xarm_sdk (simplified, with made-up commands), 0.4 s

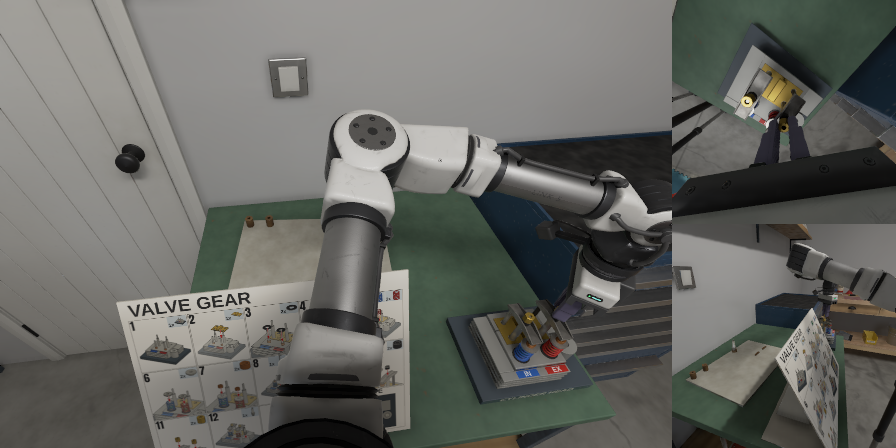R 489 -438 165, 0 0 -100, 75 -66 0, 13. Base. Camera 251 -11 658, 71 -10 -70, -13 -99 0
arm.set_servo_cartesian([488.9, -437.7, 164.6, -179.9, 0.3, 48.8])
arm.set_gripper_position(104)
base.move(0.0, 0.0, 0.0)

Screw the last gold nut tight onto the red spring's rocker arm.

arm.set_servo_cartesian([488.9, -437.7, 160.8, -180.3, 0.0, 48.8])
arm.set_gripper_position(73)
base.move(-0.1, -0.1, 0.0)
